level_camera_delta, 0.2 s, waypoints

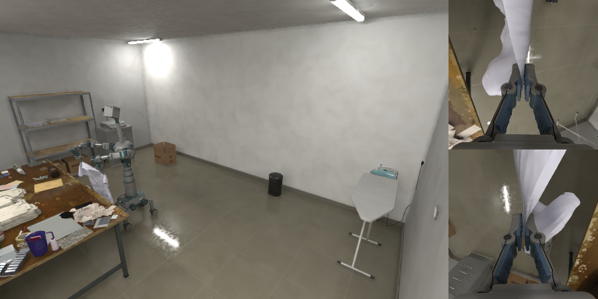R -1897 1218 2877, 24 93 28, -58 37 -73, 2. L -1437 1208 2510, 23 93 29, 58 -37 73, 2. Base. Camera 2205, 0 34 94, 100 0 0

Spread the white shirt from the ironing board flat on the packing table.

R499500500501500500501 L500500498500500500501 B555504501
